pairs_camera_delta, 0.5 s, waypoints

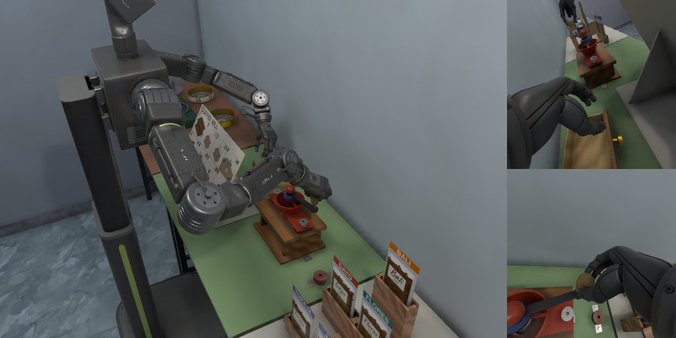R 187 76 1289, 7 57 82, 99 2 -10, 25, tips 14 18 105, 20 56 106, 5 55 105, -9 36 47, -18 35 43. L 28 -65 1663, -24 89 39, -54 -46 71, 38, tips 13 -14 104, 20 -64 105, 5 -65 105, -8 -34 55, -18 -33 50. Base. Camera 1058, -5 -82 -57

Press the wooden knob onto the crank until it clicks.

R: position x=-1 y=+6 z=+4 rotation rx=-4.5 ry=+0.6 rz=-0.4 grip=-14 thumb thumb_x=+0 thumb_y=+20 thumb_z=-5 index index_x=-1 index_y=-9 index_z=-3 middle middle_x=+0 middle_y=-11 middle_z=-4 ring ring_x=+0 ring_y=+0 ring_z=+0 little little_x=+1 little_y=-1 little_z=+1 | L: position x=+0 y=+0 z=+0 grip=+1 thumb thumb_x=+0 thumb_y=+0 thumb_z=+0 middle middle_x=+0 middle_y=-1 middle_z=+0 ring ring_x=+0 ring_y=+0 ring_z=+0 little little_x=+0 little_y=+0 little_z=+0 | base forward=+0 left=+0 turn_left=+0.0
